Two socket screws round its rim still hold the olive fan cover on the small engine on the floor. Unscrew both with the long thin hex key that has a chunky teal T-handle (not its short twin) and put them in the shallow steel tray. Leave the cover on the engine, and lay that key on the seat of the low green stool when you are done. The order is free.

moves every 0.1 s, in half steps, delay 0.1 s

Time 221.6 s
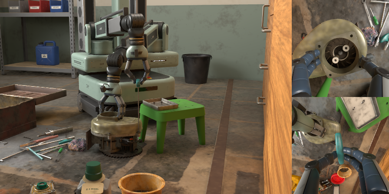C512 R491565620504600498600496496009t500486645i512512644m488514649e480506645 L459608639492598483417503555088t500553645i512446646m488449645e471543673

hold
hold
Ri500473486
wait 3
R502502493500484500500m500479491
R505502490502466499500
R508502486503444501500
R509500486503426501500
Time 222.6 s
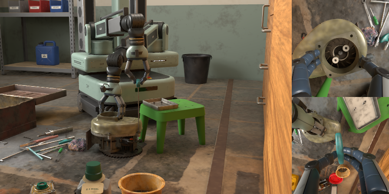C512 R491565619504600498600496503009t500486645i512513644m488513649e480506644 L459608639492598483417503556088t500553645i512446646m488449645e471543673

R510500488503408501500i500474487m500478490
R509500490503398501500
R509500495500392500500
R508500499500390500500
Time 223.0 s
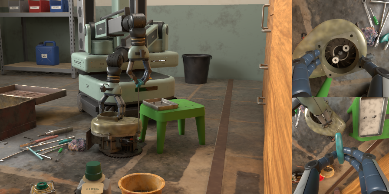C512 R492565617503600502584497555009t500486645i512513644m488513649e482506639 L459608639492598483417503556088t500553645i512446646m488449645e471543673

R506500504500390500500
R505500507500390500500
R503500507500398500500
R503500507500408500500
